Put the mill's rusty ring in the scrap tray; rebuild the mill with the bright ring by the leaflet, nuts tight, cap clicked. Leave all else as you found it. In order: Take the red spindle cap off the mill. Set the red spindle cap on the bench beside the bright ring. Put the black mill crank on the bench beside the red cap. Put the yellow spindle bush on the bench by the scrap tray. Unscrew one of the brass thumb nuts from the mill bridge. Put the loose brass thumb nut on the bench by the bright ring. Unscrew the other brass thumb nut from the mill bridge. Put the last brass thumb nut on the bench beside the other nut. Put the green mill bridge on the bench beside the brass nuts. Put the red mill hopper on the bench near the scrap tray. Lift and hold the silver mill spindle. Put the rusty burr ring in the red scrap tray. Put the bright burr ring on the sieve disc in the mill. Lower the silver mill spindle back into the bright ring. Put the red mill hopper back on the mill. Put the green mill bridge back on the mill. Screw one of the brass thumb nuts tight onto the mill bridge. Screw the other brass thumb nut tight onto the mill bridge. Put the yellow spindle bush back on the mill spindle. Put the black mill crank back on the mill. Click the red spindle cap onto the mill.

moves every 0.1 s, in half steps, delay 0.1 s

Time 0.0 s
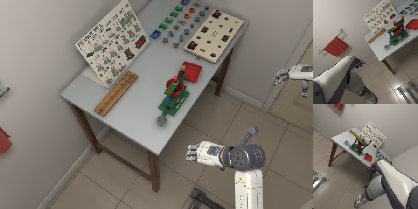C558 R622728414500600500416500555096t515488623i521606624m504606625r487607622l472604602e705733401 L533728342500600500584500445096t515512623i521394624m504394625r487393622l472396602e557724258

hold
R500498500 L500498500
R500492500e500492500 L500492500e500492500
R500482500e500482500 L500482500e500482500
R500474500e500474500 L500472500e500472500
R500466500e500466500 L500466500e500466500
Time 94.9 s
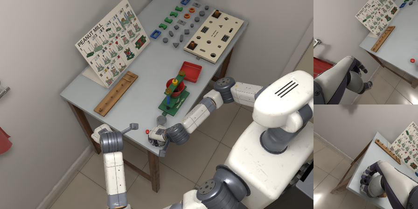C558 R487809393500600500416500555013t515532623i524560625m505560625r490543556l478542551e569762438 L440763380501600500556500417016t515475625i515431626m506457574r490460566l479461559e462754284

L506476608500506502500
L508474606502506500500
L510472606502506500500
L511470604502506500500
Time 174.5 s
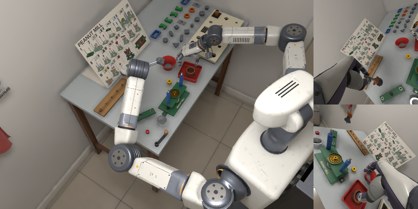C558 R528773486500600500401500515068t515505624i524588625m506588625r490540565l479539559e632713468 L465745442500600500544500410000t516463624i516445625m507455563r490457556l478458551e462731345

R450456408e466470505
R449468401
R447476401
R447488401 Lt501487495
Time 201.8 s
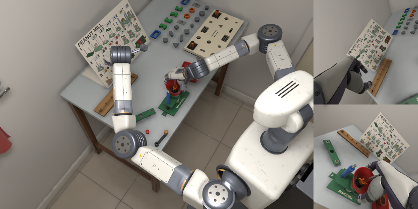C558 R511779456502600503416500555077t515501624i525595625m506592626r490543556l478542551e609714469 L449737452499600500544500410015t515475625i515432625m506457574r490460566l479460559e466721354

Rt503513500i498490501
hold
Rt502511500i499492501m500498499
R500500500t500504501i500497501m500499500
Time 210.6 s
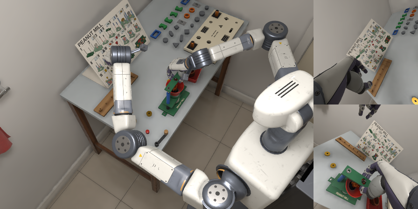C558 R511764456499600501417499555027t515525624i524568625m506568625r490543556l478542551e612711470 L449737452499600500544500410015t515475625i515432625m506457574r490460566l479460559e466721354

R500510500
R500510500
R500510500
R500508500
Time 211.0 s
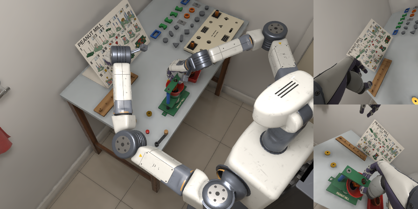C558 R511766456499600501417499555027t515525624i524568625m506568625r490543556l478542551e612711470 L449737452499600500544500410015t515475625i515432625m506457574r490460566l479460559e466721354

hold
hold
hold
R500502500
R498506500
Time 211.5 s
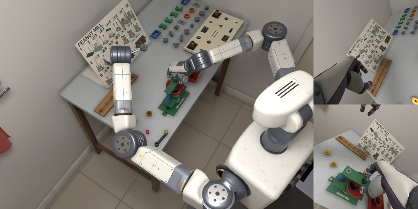C558 R511767456499600501417499555027t515525624i524568625m506568625r490543556l478542551e612711470 L449737452499600500544500410015t515475625i515432625m506457574r490460566l479460559e466721354

R498508500
R498508500
R500508500t502514496r500501500
R500510500
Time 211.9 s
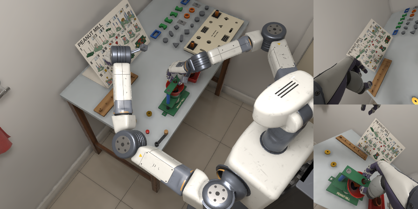C558 R511769456499600501417499555027t515525624i524568625m506568625r490543556l478542551e611712470 L449737452499600500544500410015t515475625i515432625m506457574r490460566l479460559e466721354

R500510500
R500510500
R500510500
R500500500
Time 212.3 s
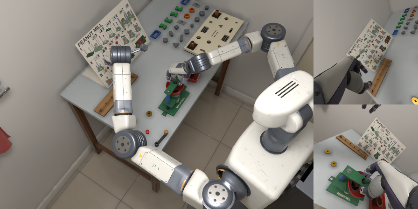C558 R511770456499600501417499555027t515525624i524568625m506568625r490543556l478542551e611713470 L449737452499600500544500410015t515475625i515432625m506457574r490460566l479460559e466721354

R500498500
hold
hold
hold
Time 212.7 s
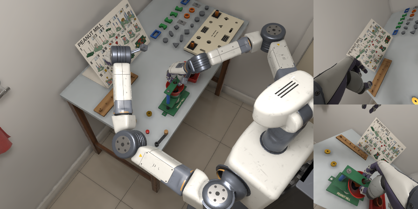C558 R511770456499600501417499555027t515526624i524568625m506568625r490543556l478542551e611713470 L449737452499600500544500410015t515475625i515432625m506457574r490460566l479460559e466721354

hold
R500502500
hold
R498502500
hold
R500502498
hold
R502502498
hold
R502502500
hold
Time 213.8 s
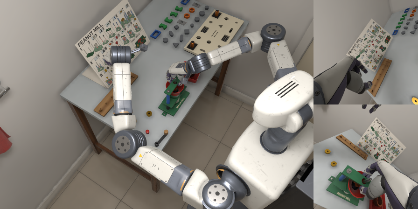C558 R511770456499600501417499555027t515526624i524568625m506568625r490543556l478542551e611713470 L449737452499600500544500410015t515475625i515432625m506457574r490460566l479460559e466721354

R502502502
R500502502
hold
R498502500
hold
R500502500 L500500502
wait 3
R500504500
R500508500
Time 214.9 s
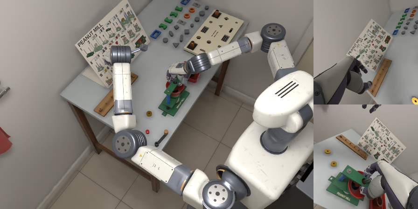C558 R511770456499600501417499555027t515526624i524568625m506568625r490543556l478542551e611713470 L449737452499600500544500410015t515475625i515432625m506457574r490460566l479460559e466721355

R500510500
R500500500
hold
hold
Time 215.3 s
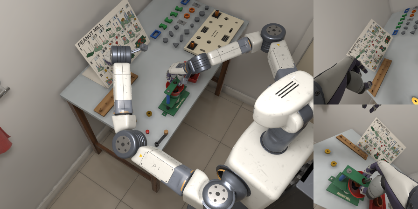C558 R511770456499600501417499555027t515526624i524568625m506568625r490543556l478542551e611714470 L449737452499600500544500410015t515475625i515432625m506457574r490460566l479460559e466721355

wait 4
R498502502t501513497i499492498
R498502500
R498502498
R501502496
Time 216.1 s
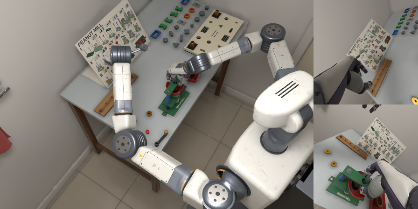C558 R511770456499600501417499555027t515525624i523567625m506568625r490543556l478542551e611714470 L449737452499600500544500410015t515475625i515432625m506457574r490460566l479460559e466721355

hold
R502502498
R504502499
R504502501
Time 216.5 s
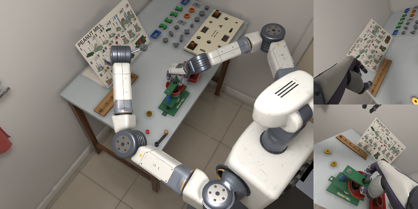C558 R511770456499600501417499555027t515525624i523568625m506568625r490543556l478542551e611714470 L449737452499600500544500410015t515475625i515432625m506457574r490460566l479460559e466721355

hold
R502500502
R500498502
R498498502
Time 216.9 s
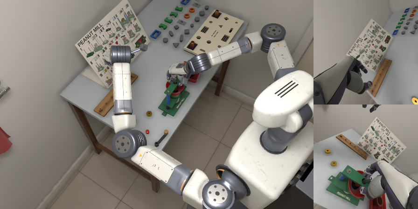C558 R511771457499600501417499555027t515525624i523568625m506568625r490543556l478542551e611714470 L449737452499600500544500410015t515475625i515432625m506457574r490460566l479460559e466721355

R496498499
R498500498
R500500498
hold
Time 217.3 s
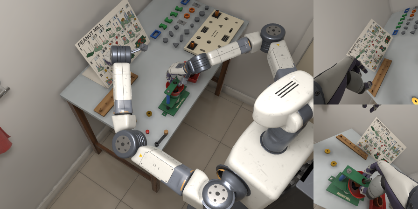C558 R511771456499600501417499555027t515525624i523567625m506568625r490543556l478542551e611714470 L449737452499600500544500410015t515475625i515432625m506457574r490460566l479460559e466721355

hold
R500500498
R500504500
R500508500
R500508500
R500506498
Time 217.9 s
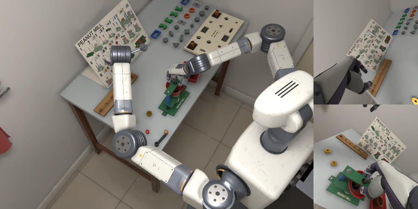C558 R511772456499600501417499555027t515525624i523567625m506568625r490543556l478542551e611714470 L449737452499600500544500410015t515475625i515432625m506457574r490460566l479460559e466721355

hold
hold
Rt501510498i499495498m500495498
R500500500t500503500i500498500m500498500
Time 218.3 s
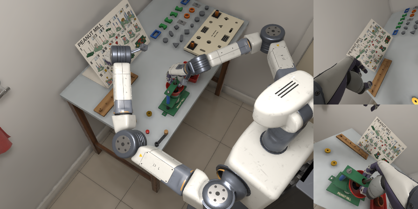C558 R511772456499600501417499555027t515525624i523567625m506568625r490543556l478542551e611715470 L449737452499600500544500410015t515475625i515432625m506457574r490460566l479460559e466721355

Rt500499500i500501500m500501500
R500494500t500497500i500503500m500503500
R500474500t500496500i500505500m500505500
R500446500500504500500t500499500i500502500m500503500r500499502l500499501
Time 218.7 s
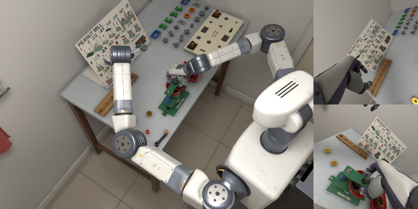C558 R511772456499600501417499555033t515523624i523570625m506570625r490543556l478542551e611715470 L449737452499600500544500410015t515475625i515432625m506457574r490460566l479460559e466721355

R496418497500512500500t500499500i500502500m500502500r500500503l500500503
R489404492498518500500m500501500r500498505l500499504e478450497
R477414485500518500500t500499500r500499503l501498506 L500500500
R464438478500518500500r500497504l501498504
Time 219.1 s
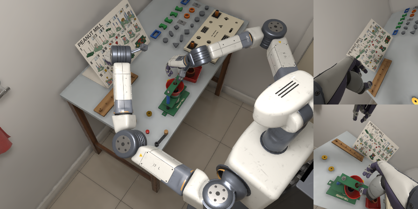C558 R510755455499600500422499562037t515521624i523573625m506573625r490542560l478541555e609708469 L449737452499600500544500410015t515475625i515432625m506457574r490460566l479460559e466721355

R451482469500516498500r500498504l500500502
R442522465498516498500l500500502
R440558463500518500500r500500502
R440580465500522500500e413530478
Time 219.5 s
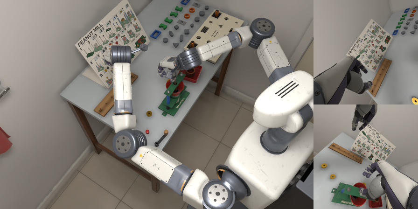C558 R499753449500600500430500571038t515521624i523573625m506573625r490539565l478540559e595704467 L449737452499600500544500410015t515475625i515432625m506457574r490460566l479460559e466721355

R446592466500522500500r500501501l501499501e417540475
R450594467500522500500e420544471
R455598470500522500500e427550466
R456600475500522500500e434556464
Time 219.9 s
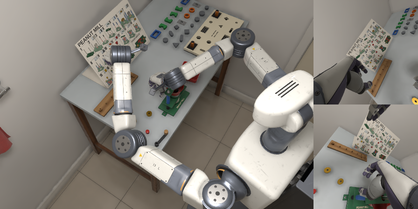C558 R488772442500600500442500582038t515521624i523573625m506573625r490540566l479539560e578712462 L449737452499600500544500410015t515475625i515432625m506457574r490460566l479460559e466721355

R460602475500522500500e435560458
R464600476500522500500e442560455
R472594480500520500500e454558458
R479580485500518502500e463552462
